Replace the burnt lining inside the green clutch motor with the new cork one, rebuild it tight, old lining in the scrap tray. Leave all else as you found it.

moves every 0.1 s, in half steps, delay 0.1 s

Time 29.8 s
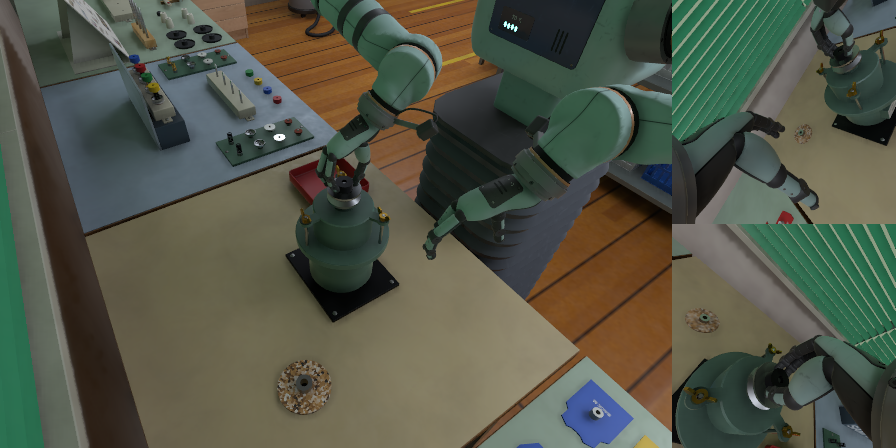C546 R506610380500600501407500464021t514521604i519555605m505555605e496550453 L545602340500600500598500521080t513510603i520411604m505411605e632539313

R501498504499440498500t502534485i498483493m500483492
R501498504498440501500t502535483i497483493
R501498502498440501500m499482491
R501498504500440500500
R499496504499454498500
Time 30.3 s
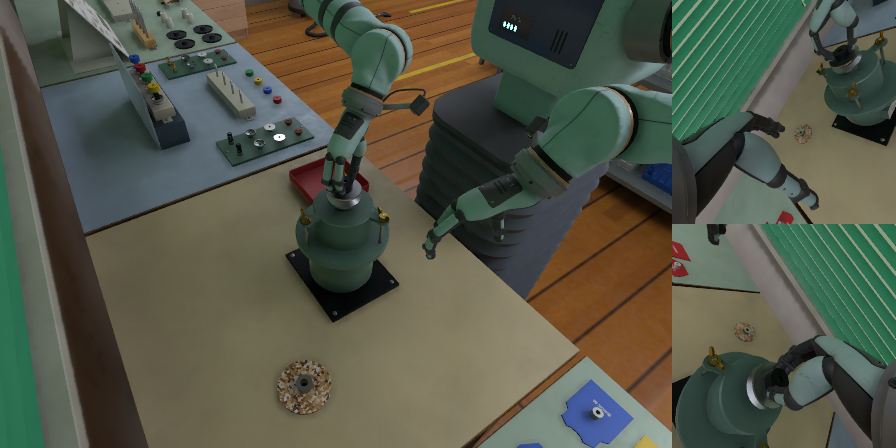C546 R506610380500600500441500420020t512522604i521554605m507555605e492555466 L545602340500600500598500521080t513510603i520411604m505411605e632539313

hold
R499498502500496500500
hold
hold
Rt502519494i498492497m498490496
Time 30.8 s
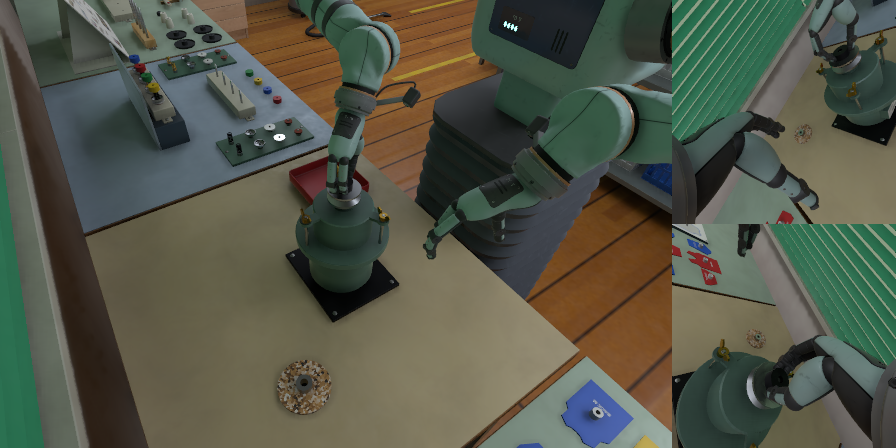C546 R506610380500600500453500412021t512522604i521554605m507556605e491556470 L545602340500600500598500521080t513510603i520411604m505411605e632539313

R499496502t500499500i500499500m500499500
Ri500501500m500501500
Rt500499500i500502500m501502500
Rt500499500i500502500m500502500
Rt500499500i500503500m500503500
Rt500495500i500507500m499505500
Rt500496500i499506500
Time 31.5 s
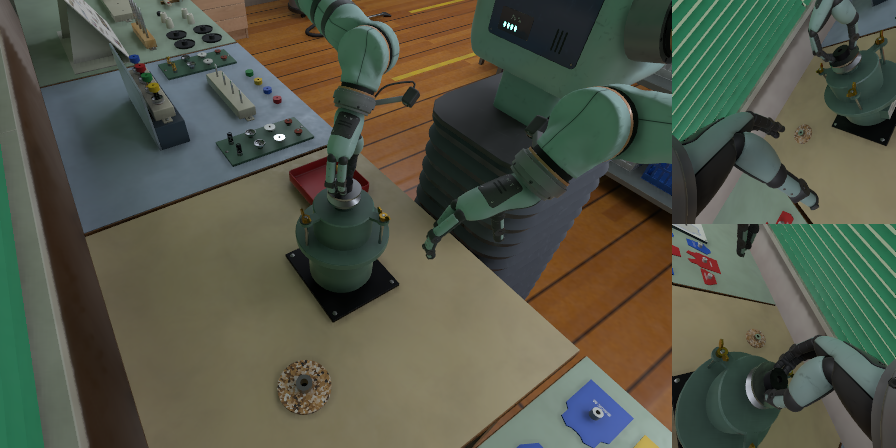C546 R506610380500600500453500412027t512518604i521557605m507558605e491556470 L545602340500600500598500521080t513510603i520411604m505411605e632539313

Rt501498500i499503500m499503500
Ri499501500m499501500
R506496498t500501500
R513496488t500501500
R518498478
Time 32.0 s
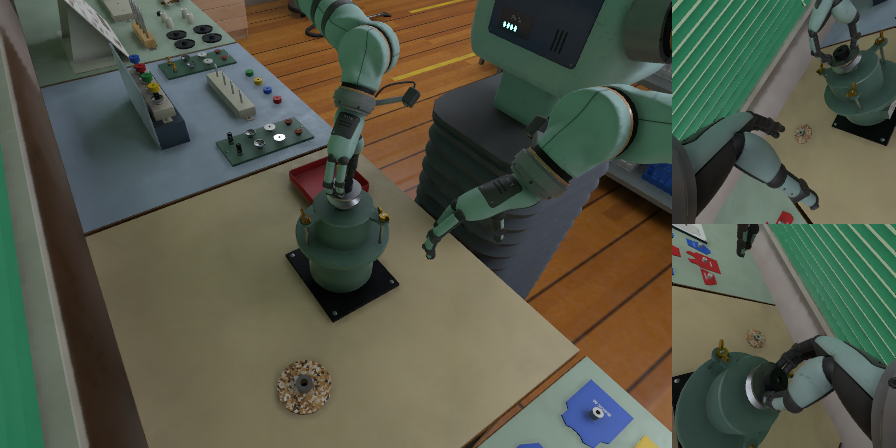C546 R506610380500600500453500412035t513515604i520562605m506562605e491556470 L545602340500600500598500521080t513510603i520411604m505411605e632539313

R518498471
R501496483
R476496511
R457496530
R447498531
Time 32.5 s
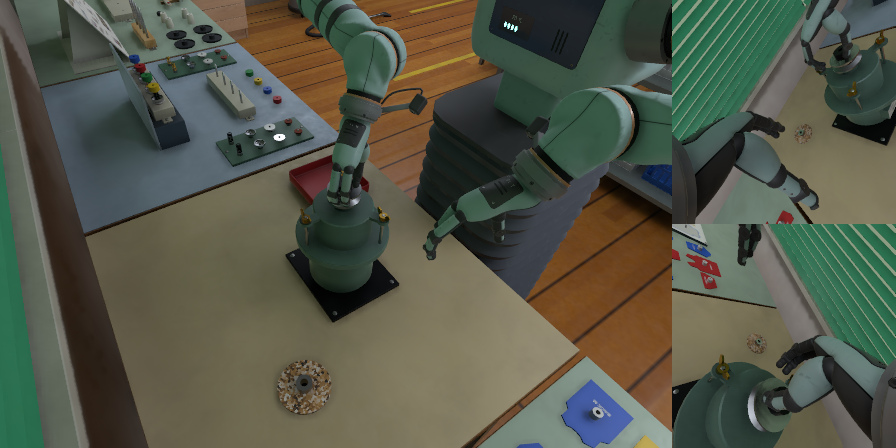C546 R507610375500600501453501412035t516515604i520562605m506562605e492556466 L545602340500600500598500521080t513510603i520411604m505411605e632539313

R459498537t491505500
R495498552t492510499
R527498542t498504500
R545498503t500501500
R552496480t501499500
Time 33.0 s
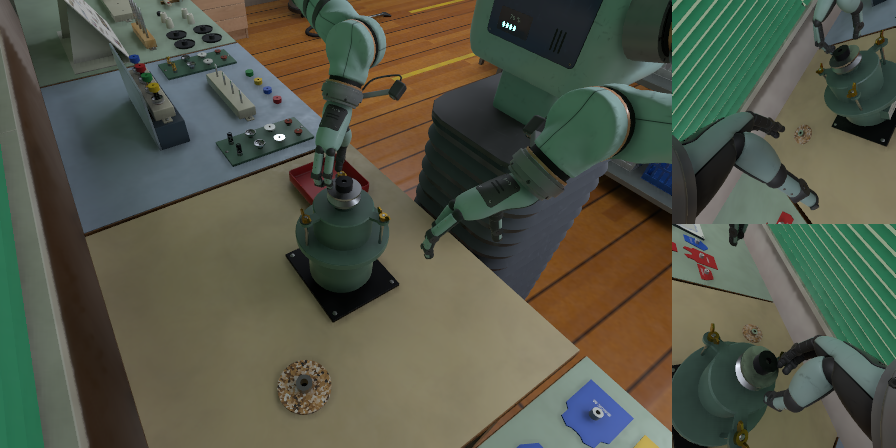C546 R502610385500600500453500412033t511517604i520563605m506562605e490556476 L545602341500600500598500521080t513510603i520411604m505411605e632539313

R562496477
R546498471i501493500
R507498454m500493499
R472496464i500499500
R457496503m500499500e494494516
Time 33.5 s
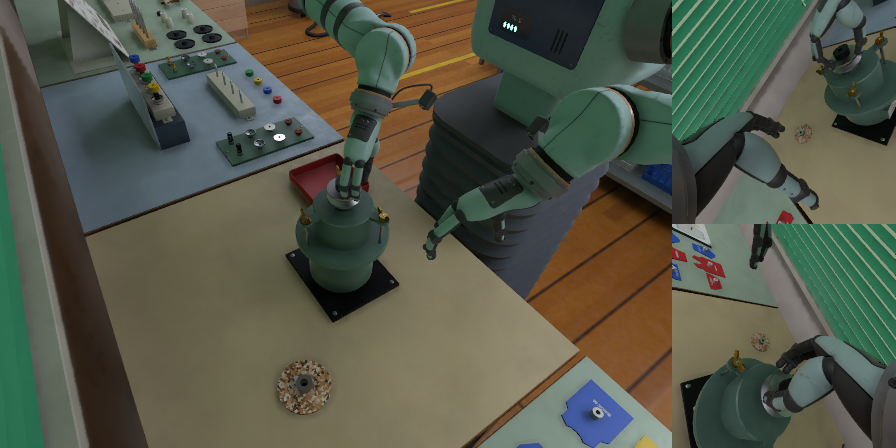C546 R512610376500600501453500412034t512516604i520562605m506563605e492557465 L546602340500600500598500521080t513510603i520411604m505411605e633539313

R449498526i500501500e490492535
R444498528
R460498535t494506500
R499498551t495509499
R531496541t499503500
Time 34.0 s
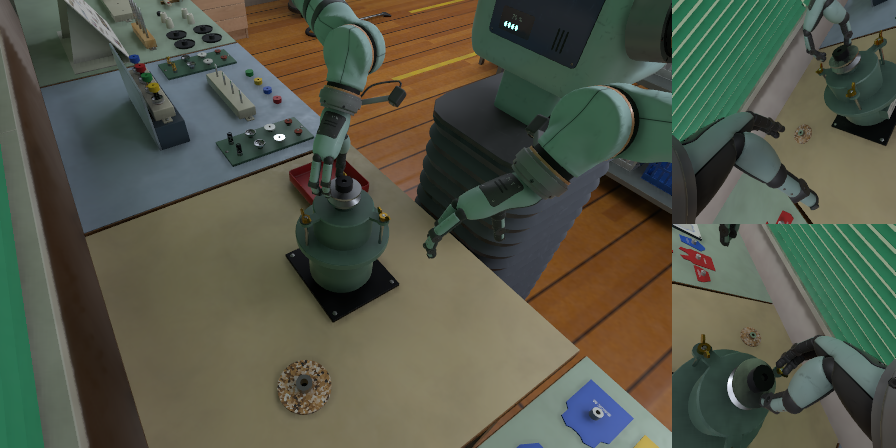C546 R500610381500600500453500412037t513513605i520563605m506562605e490555473 L545602341500600500598500521080t513510603i520411604m505411605e632539313

R545496503
R552496480
R560498478i501495500
R543498470t501500500i500492500
R507496454i500497500
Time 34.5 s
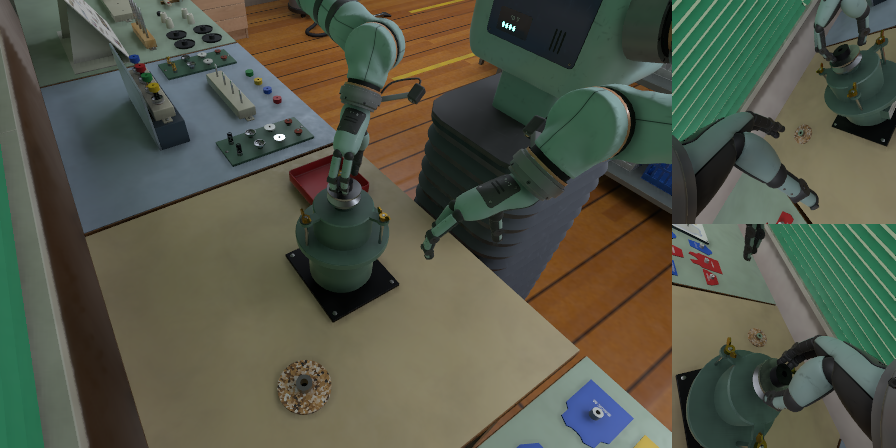C546 R510610382500600500453500412038t512516604i520565605m505569606e491556470 L545602340500600500598500521080t513510603i520411604m505411605e632539313

R474496464m500496499
R459496502i500501500m500499500
R449498526
R444498528t497500500
R459498536t491505500
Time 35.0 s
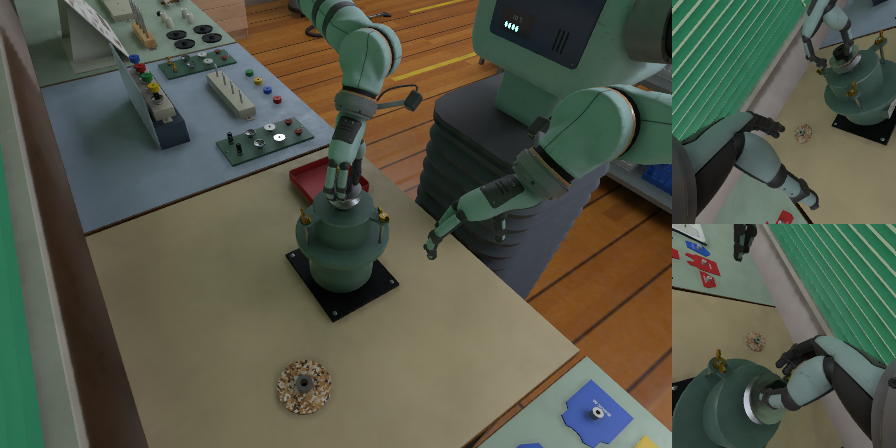C546 R505610377500600501453501412038t520511605i520562606m506562605e491556468 L546602340500600500598500521080t513510603i520411604m505411605e632539313

R497498551t492509499
R529498541t498504500
R545496503t501501500
R552496480
R562498477i501495499
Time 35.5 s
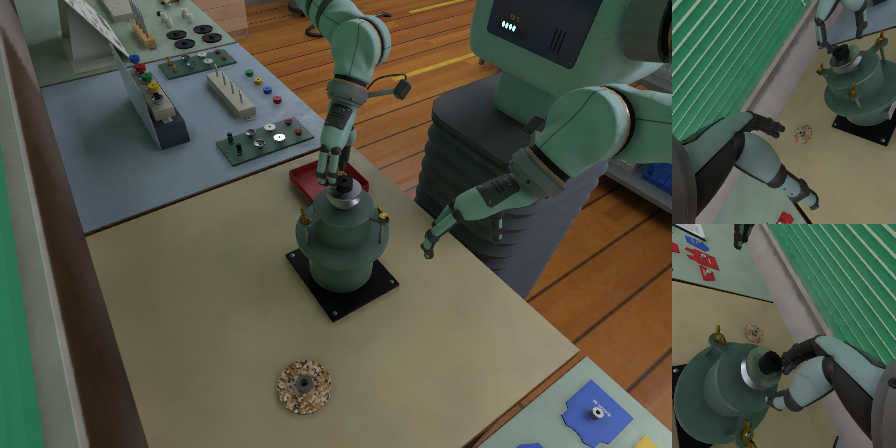C546 R504610385500600500453500412035t511517605i519567606m506562605e490556475 L545602341500600500598500521080t513510603i520411604m505411605e632539313

R546498471i500493499
R507496454
R472496464i500499500
R457498503i500501501
R449498526
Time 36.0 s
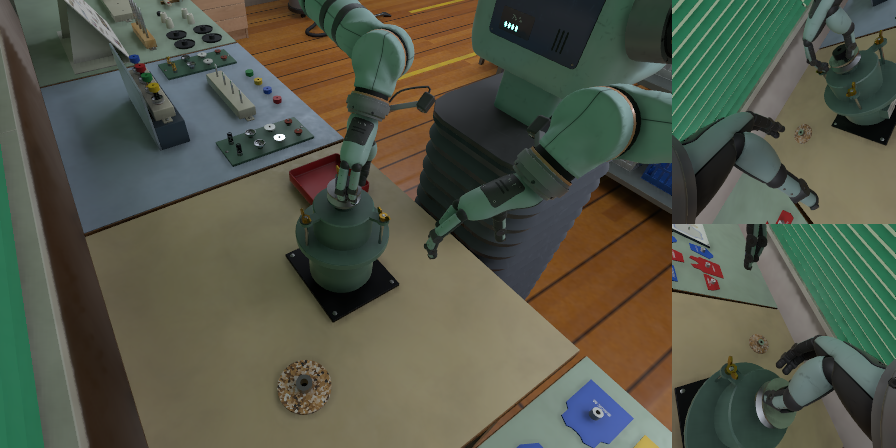C546 R510610375500600501453501412033t513516605i520562605m505563605e492557465 L546602340500600500598500521080t513510603i520411604m505411605e632539313

R444498528i500501500
R460498535t491505499
R497498551t493509499e491490545
R519498549t498503500
R516496526t501501500
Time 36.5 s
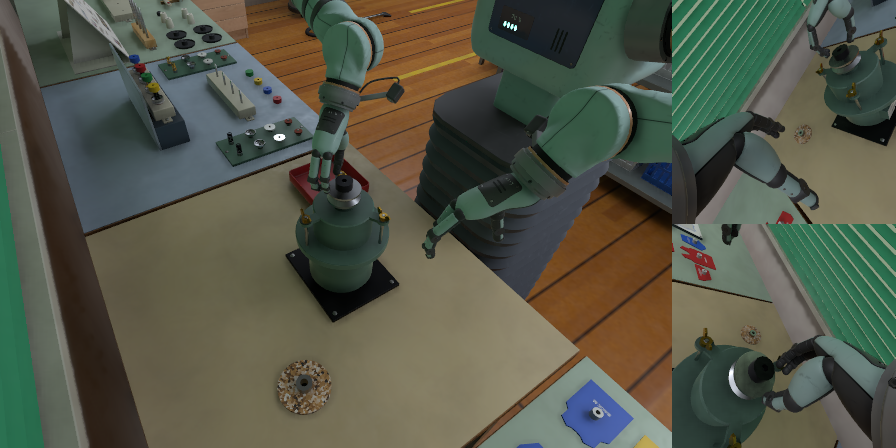C546 R501610384500600500453500412035t512516604i520563605m506562605e490556475 L545602340500600500598500521080t513510603i520411604m505411605e632539313

hold
hold
hold
R519498486t500499500
R540496473
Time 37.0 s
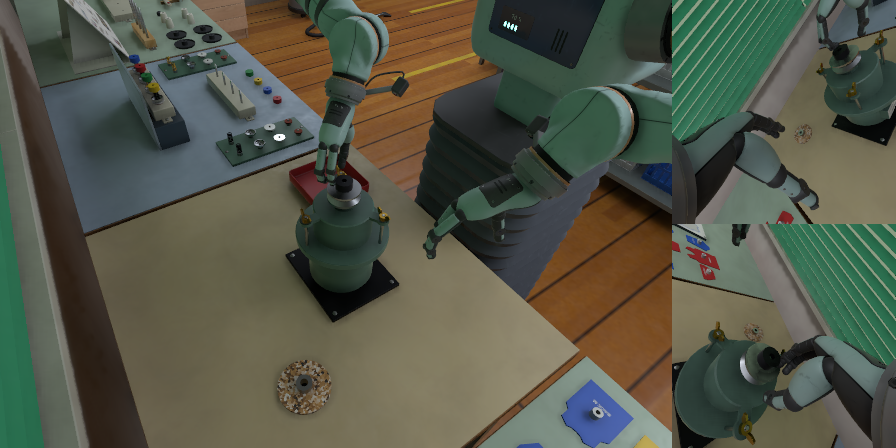C546 R503610387500600500453500412034t513517604i520563605m506562605e489555478 L545602340500600500598500521080t513510603i520411604m505411605e632539313

R556496472i501499500
R559496476i501493500
R531496463i501493500
R490496453i500498500m500493499
R463498482m500498500
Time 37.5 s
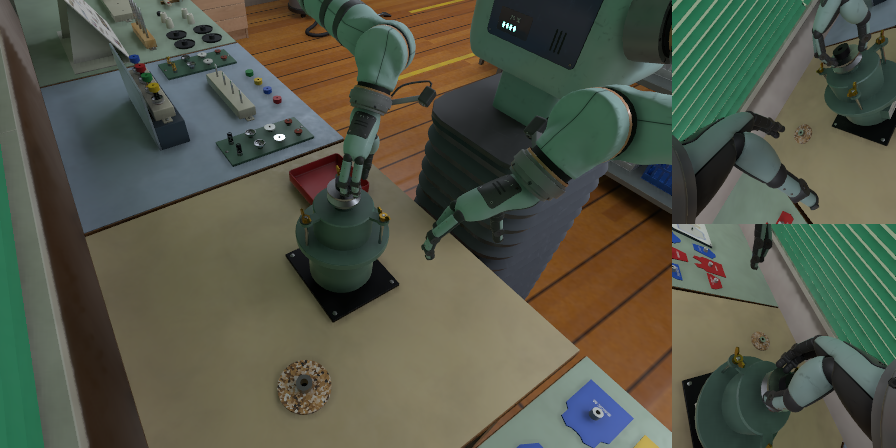C546 R512610378500600501453500412035t512516604i520562606m505564606e492556466 L545602340500600500598500521080t513510603i520411604m505411605e633539313

R453498516i500501500
R446498529i500501500m500501500
R448498528t496504500
R477496542t493509500
R518496551
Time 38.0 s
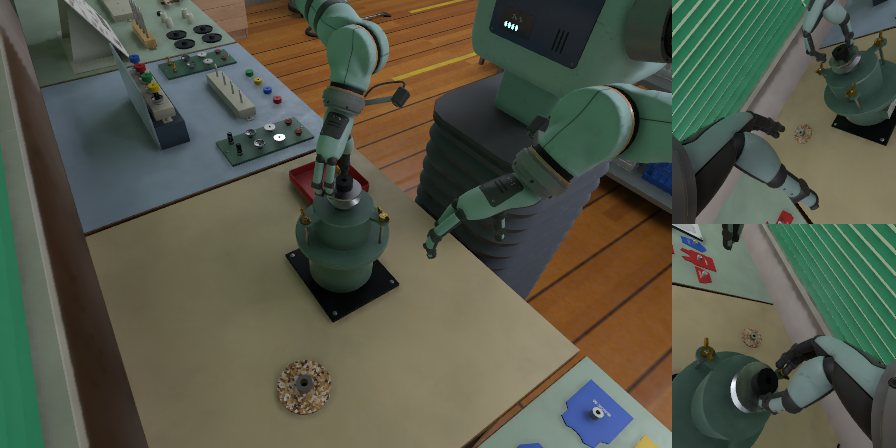C546 R501610380500600500453500412038t514512605i520562605m505562605e491556471 L545602341500600500598500521080t513510603i520411604m505411605e632539313

R540496523t500501500
R549496489
R556498477
R556498477i501493500
R528498462i500494499m501495499
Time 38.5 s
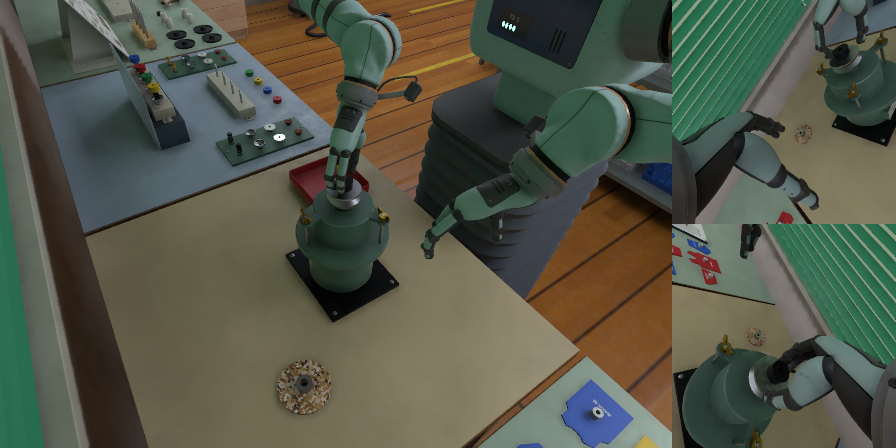C546 R508609382500600500453500412038t512516605i520567606m505567606e490556471 L545602340500600500598500521080t513510603i520411604m505411605e632539313

R490496453i500498500m501493499
R465496481i500500499m500498500
R453498516i500501500
R446498529
R448498528t495503499
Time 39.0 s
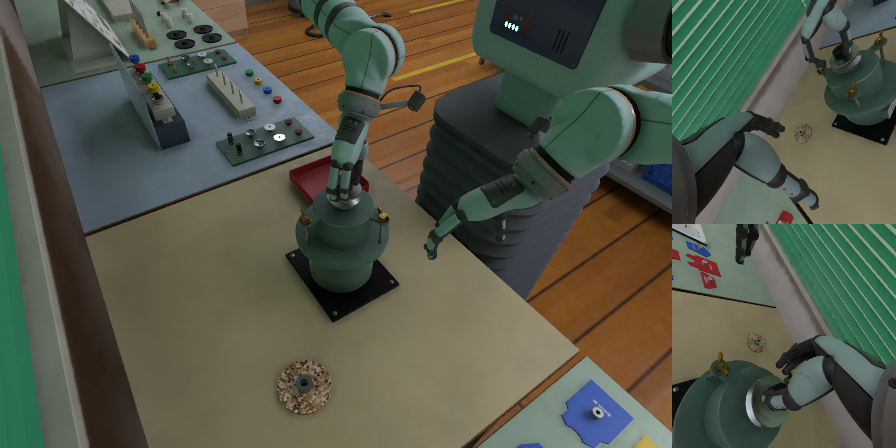C546 R506609376500600501453501412036t517513605i520562605m506562606e492557467 L546602340500600500598500521080t513510603i520411604m505411605e632539313

R477498542t493509499
R516498552
R540496523t500502500e497490509
R549496489t501500500e504496472
R558496476e508502458
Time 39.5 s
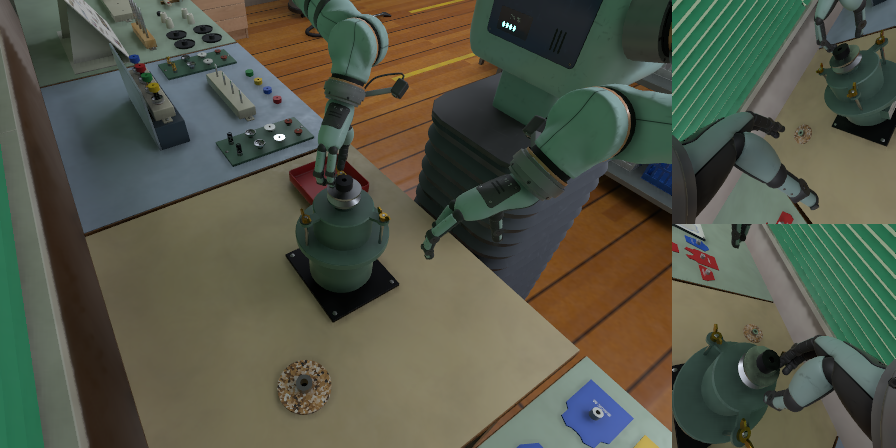C546 R503610385500600500453500412034t512517604i520564605m505562606e490556476 L545602341500600500598500521080t513510603i520411604m505411605e632539313

R558496476i501493500
R528496462i500494499
R488496453i500499500m501493498
R465498481m500498499
R455498516
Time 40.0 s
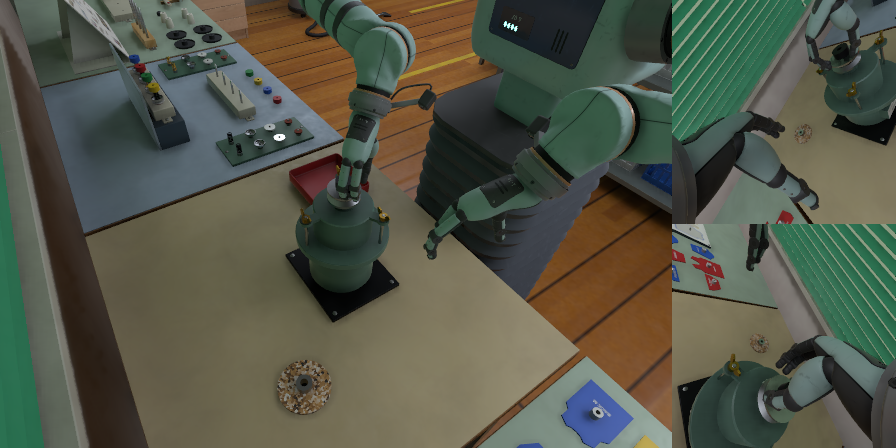C546 R511609375500600501453501412033t513517604i520561605m505563605e492556465 L546602340500600500598500521080t513510603i520411604m505411605e632539313

R448498528m500501500
R447498531t495502500
R475498543t492508499
R516498552
R540496523t499502500
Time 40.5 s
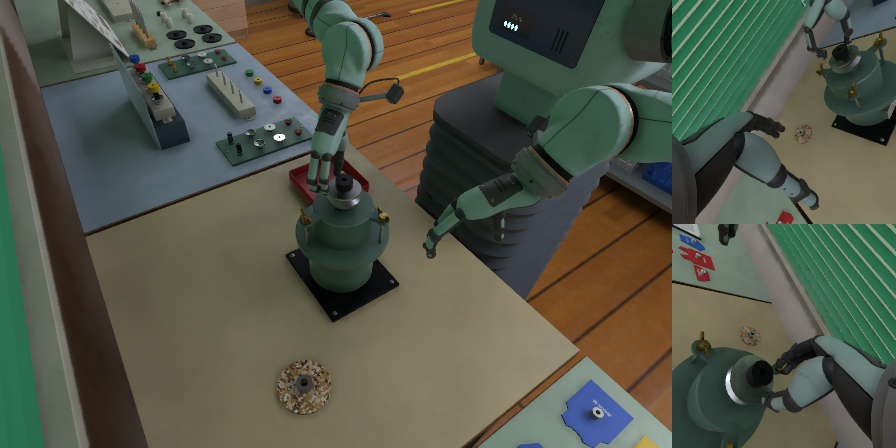C546 R500609382500600500453500412036t513514605i520562605m506563605e490556474 L545602341500600500598500521080t513510603i520411604m505411605e632539313

R548494487
R558496476t501500500
R558498476i501493499
R526498463i500494499m500495499
R488496453i500499500m500493499
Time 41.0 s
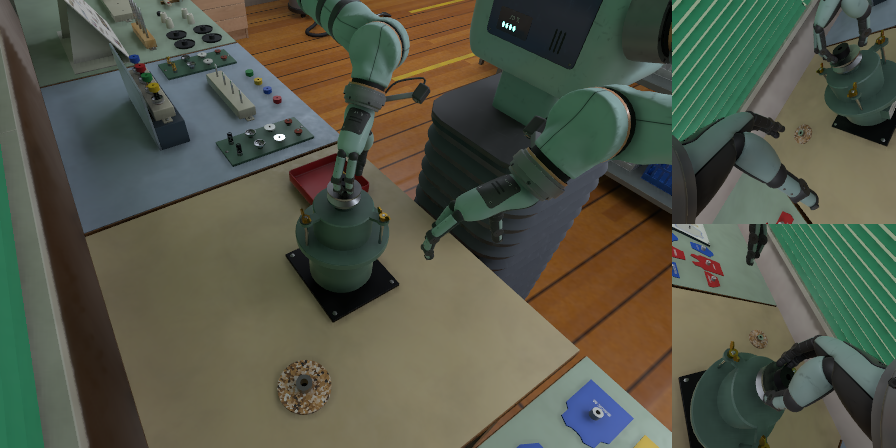C546 R511609381500600500453500412037t512517604i520563605m505568606e491556469 L545602340500600500598500521080t513510603i520411604m505411605e632539313

R465496481m500498500
R453498516
R448498528
R448498528
R477498542t492508500
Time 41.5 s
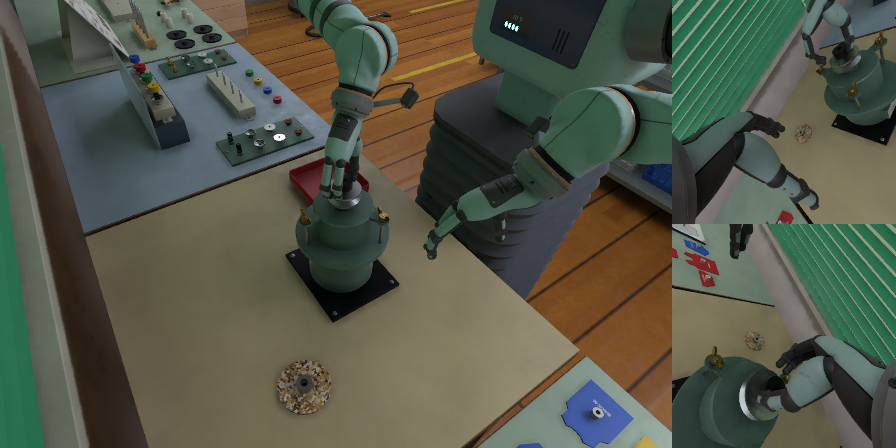C546 R504609378500600501453501412041t519509605i520563605m505562605e491557469 L546602340500600500598500521080t513510603i520411604m505411605e632539313

R512498555t496506500
R520496540t499502500
Rt501500500
hold
R502498501
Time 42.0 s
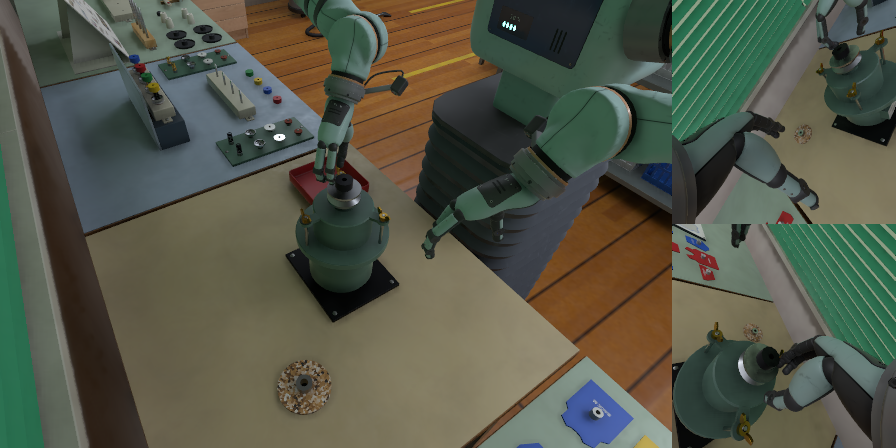C546 R502609387500600500453500412033t512517604i520563605m505562605e489556478 L545602340500600500598500521080t513510603i520411604m505411605e632539313

hold
hold
R521496487
R542496473
R556496472
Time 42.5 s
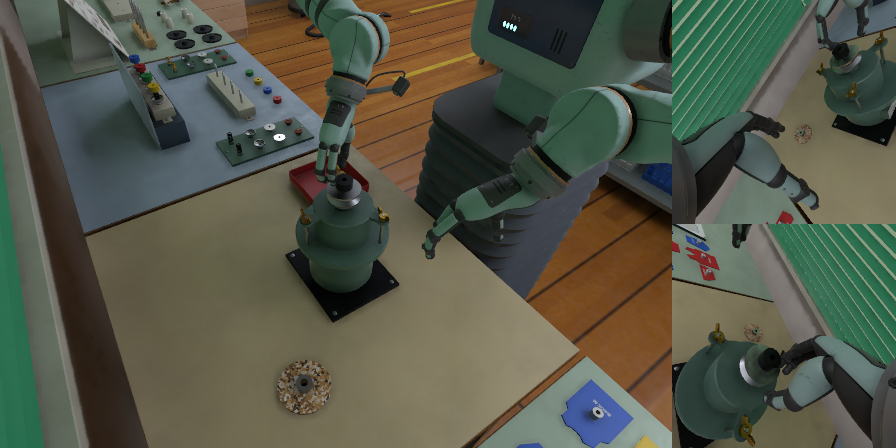C546 R503609386500600500453500412034t512516605i519564606m505562605e490556476 L545602341500600500598500521080t513510603i520411604m505411605e632539313

R558496476i501493499e508496458
R529496464i501494499
R488496453i500499500m500493499
R463496482m500498500
R453498518
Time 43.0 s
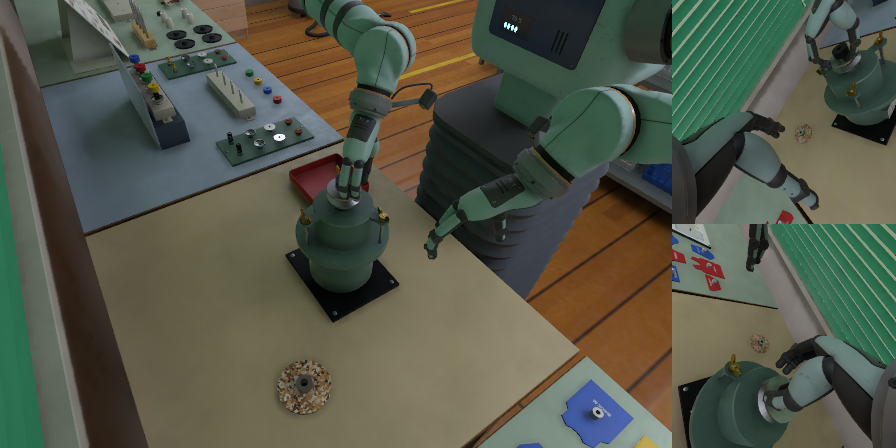C546 R511609375500600501453501412033t512516604i520562605m505563605e492556464 L546602340500600500598500521080t513510603i520411604m505411605e633539313

R446500529m500501500
R448498528
R477496542t493508499
R516498552
R539498524t499502500
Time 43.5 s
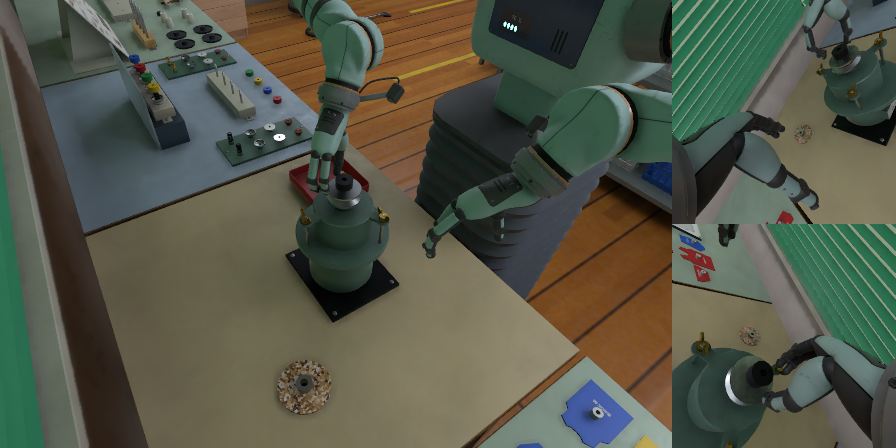C546 R500609382500600500453500412035t513515605i520562605m505563605e490556474 L545602341500600500598500521080t513510603i520411604m505411605e632539313

R549496489t501500500
R556496477
R558496476i501493499
R526496463i500494499
R486498454i500499500m500494499
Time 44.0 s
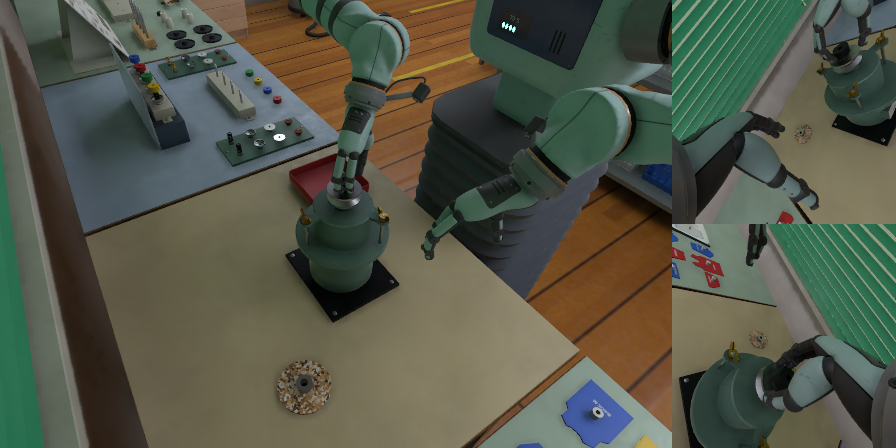C546 R511609381500600500453500412037t513516604i520563605m505567606e491556469 L545602340500600500598500521080t513510603i520411604m505411605e632539313

R463498482m500498499
R453498516m500499500
R448498528m500501500
R448498528t495504500
R479496542t495509500
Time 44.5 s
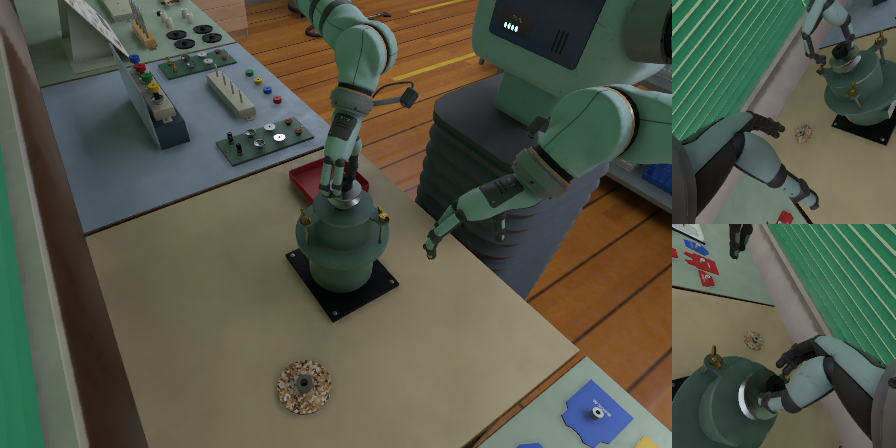C546 R503609378500600501453501412041t516509605i520562605m505562605e491557470 L545602340500600500598500521080t513510603i520411604m505411605e632539313

R518498551t499504500
R540498523t500501500
R549496489
R556496477
R551496482i500492499
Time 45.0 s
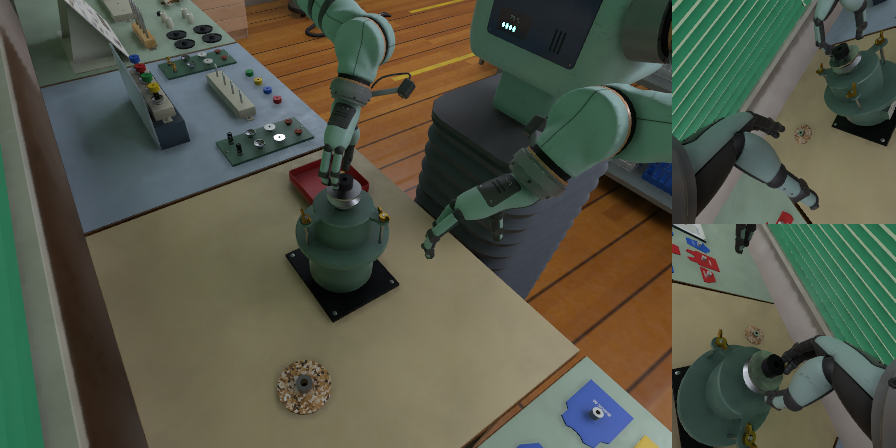C546 R506609384500600500453500412037t512517605i520569606m505563605e490556474 L545602341500600500598500521080t513510603i520411604m505411605e632539313

R512496490m501494499
R465498496i500499500m500493499
R463498501m500495499
Rm500498500
Rm500500501
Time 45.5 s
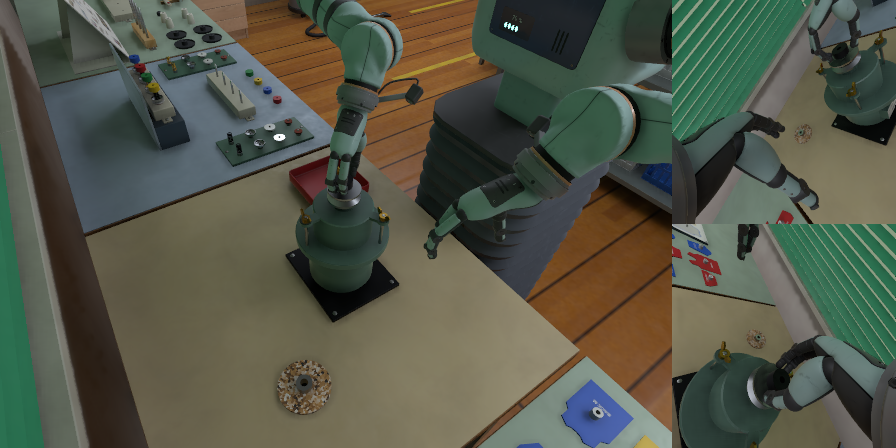C546 R507609380500600500453500412033t512517605i520562605m505562605e491557471 L545602341500600500598500521080t513510603i520411604m505411605e632539313

Rt500503500i500497500m500498501
Rt500505500i500495500m500495500
Ri500495500m500494500
Rt500505500i500495500m500494500
Rt501500500i500495500m500499500
